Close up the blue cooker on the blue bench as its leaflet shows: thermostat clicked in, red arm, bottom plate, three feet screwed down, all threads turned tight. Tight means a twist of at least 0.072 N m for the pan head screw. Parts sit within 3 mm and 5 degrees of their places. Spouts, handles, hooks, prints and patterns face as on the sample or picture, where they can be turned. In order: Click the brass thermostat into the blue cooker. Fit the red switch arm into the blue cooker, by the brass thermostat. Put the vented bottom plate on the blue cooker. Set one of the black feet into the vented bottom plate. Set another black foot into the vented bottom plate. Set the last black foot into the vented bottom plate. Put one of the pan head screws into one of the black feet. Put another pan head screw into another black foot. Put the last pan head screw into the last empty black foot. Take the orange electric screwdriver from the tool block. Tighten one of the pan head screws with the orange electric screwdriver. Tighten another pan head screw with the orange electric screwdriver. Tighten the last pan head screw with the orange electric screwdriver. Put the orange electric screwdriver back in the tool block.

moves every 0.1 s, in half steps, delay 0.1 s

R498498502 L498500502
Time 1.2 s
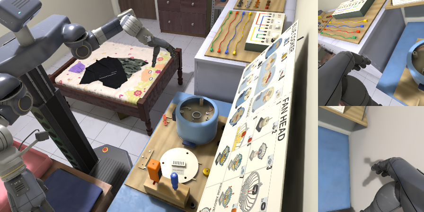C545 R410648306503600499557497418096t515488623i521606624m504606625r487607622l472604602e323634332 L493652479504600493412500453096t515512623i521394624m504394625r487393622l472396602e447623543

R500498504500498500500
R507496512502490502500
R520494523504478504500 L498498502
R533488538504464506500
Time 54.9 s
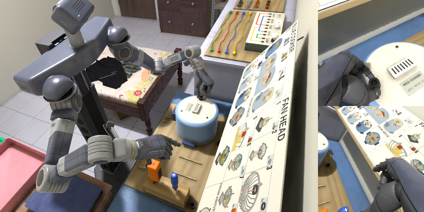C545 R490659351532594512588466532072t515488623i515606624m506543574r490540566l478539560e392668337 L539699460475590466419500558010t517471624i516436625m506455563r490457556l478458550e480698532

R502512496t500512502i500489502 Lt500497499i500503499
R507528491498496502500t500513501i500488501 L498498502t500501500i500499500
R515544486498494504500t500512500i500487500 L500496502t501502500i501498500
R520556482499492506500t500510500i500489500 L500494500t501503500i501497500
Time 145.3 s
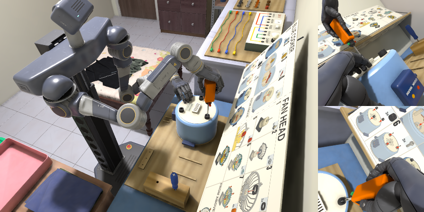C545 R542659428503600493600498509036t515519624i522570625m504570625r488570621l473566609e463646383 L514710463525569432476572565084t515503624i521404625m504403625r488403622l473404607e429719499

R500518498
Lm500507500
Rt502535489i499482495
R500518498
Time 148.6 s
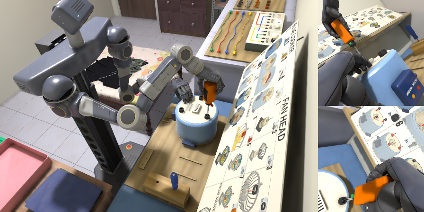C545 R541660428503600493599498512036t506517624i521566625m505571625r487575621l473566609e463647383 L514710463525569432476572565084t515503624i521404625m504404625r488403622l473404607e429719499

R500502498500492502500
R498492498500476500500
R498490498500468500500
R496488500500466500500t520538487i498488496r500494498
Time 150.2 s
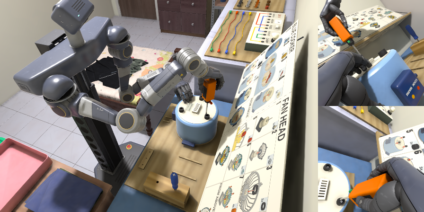C545 R540657428506600496578498563035t524521624i520571626m504569625r487567620l473566609e462647380 L514710463525569432476572565084t515503624i521404626m504404625r488403622l473404607e429718499

R493482493500502500500t496534488
R480478478500508500500t495534489 L498500500
R459484456500514500500r500497500 L498482500i500508501
R443494435500522500500 L495466509
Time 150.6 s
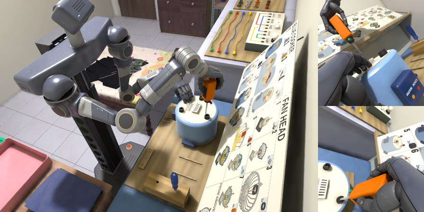C545 R538655425505600495580499560035t522520624i520571626m504569625r488568621l473566609e459648376 L514709463525570432476572565082t515503624i521406625m504405625r488403622l473404607e430719500

R432504422500530500500t495532489i501480494 L486456525i500502501m500501500
R430512419498534500500t495531490m500490496r500496499e449532429 L480464542i500495500m500496500
R430520419498536500500t494530491i500481495e443530431 L477478555i500493499m500495500
R430526423498538500500 L476488563m500496500
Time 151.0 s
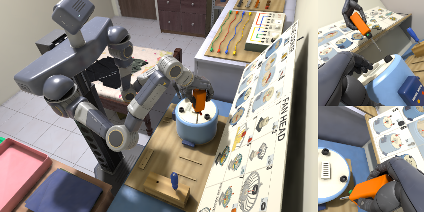C545 R522658405505600493593498536036t519519625i521570626m503570625r487569622l473566609e448655360 L511701472525570433476571566082t515503624i521406626m504406625r488403622l473404607e432719502

R432532424500538500500 L476492563
R434536424500538500500i500483495m501491496r501495499 L478494557
R434538424498538500500 L481496548
R432536426498536502500 L487498531
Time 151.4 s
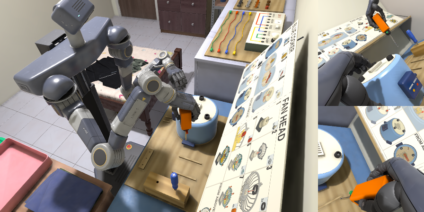C545 R509664391504600493599497512036t517519625i520570625m504570625r487569622l473566609e435665350 L507700483525570433476571566084t515503624i521404625m504404625r488403622l473404607e434719503

R432536426498536502500e431536469 L493498513
R432536426498534500500t497533490e427534473
R430534427498534500500e426538479
R429530429498532502500e428536485
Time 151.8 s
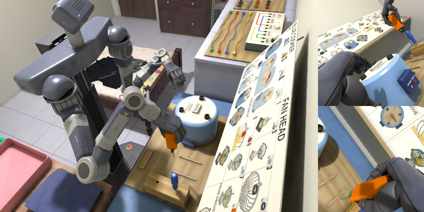C545 R494673374502600491599497485036t517519625i520570625m504570625r488569622l473566609e419674345 L506700486524570433476571566084t515503624i521404625m504404625r488403622l473404607e434719504

R431524431498528502500e429534491
R442518442498524500500e439528496
R456512458500516500500e451512495 L498500502
R474506477500508502500e467498491
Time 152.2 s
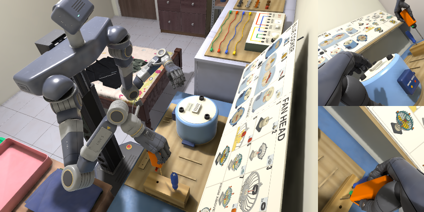C545 R481679360500600490594497465036t516519625i520570625m504570625r488570622l473566609e405680344 L506700485524571433476571566084t515503624i521404625m504404625r488403622l473404607e434719504

R489500493498504502500e487494493
R498496500e500496496
Re502498498
hold
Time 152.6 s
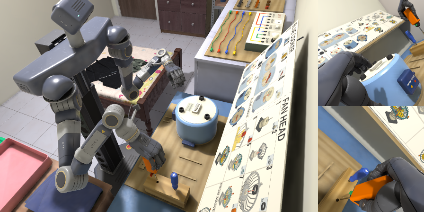C545 R479679358499600490593498462036t516519625i520570625m504570625r488570622l473566609e403679343 L506700486524571433476571566084t515503624i521404625m504404625r488403622l473404607e434719504

hold
R501508508496500502500
R503516512494500503500
R501518510496500502500
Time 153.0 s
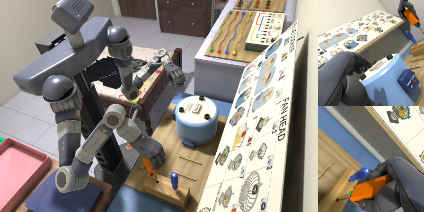C545 R479681359497599488593498462036t516519625i520570625m504570625r488570622l473566609e403679343 L506700486524571433476571566084t515503624i521404625m504404625r488403622l473404607e434719504

R499516506
R498520502
R498524500t497533490i501484496m501490497r500493498
R498534502
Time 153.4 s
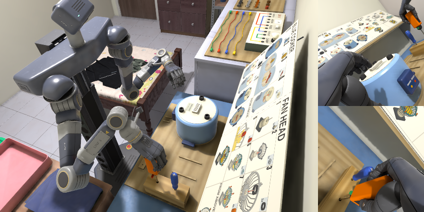C545 R479686359497599488593498462036t516519625i521570625m504570625r487570622l473566609e402683345 L506700486524571433476571566084t515503624i521404625m504404625r488403622l473404607e434719504

R498542502e477526512
R498546502e475526515
R498544502t498532490i499485496r501493498e478526516
R498532502
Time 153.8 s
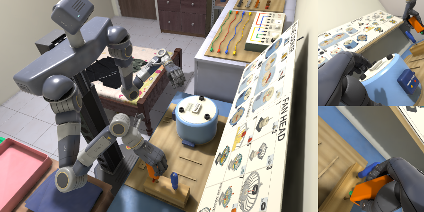C545 R479697359497599488593498462036t515519625i522570626m504570625r487570622l473566609e396689349 L506700486524571433476571566084t515503624i521404625m504404625r488403622l473404607e434719504

R498520502t498531491i499486496m500491496
R498510502r500494498
hold
Ri500485496
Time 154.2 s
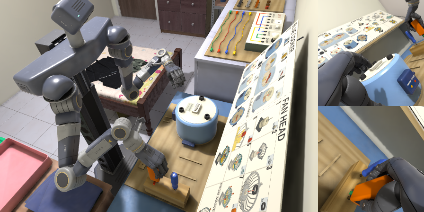C545 R479700359497599488593498462037t515519625i521570625m504570625r487570621l473566609e395691350 L506700486524571433476571566084t515503624i521404625m504404625r488403622l473404607e434719504

Rt499533490m500490497
R498498500t499525493i500488497m500492497r500495499
Rt499509498i500496499m500497499r500498500
Rt500499500i500501500m500501500r500501500l500501500
Rt500498500i500502500m500502500r500502500l500503500
Rt500498500i500503500m500503500r500504500l500504500
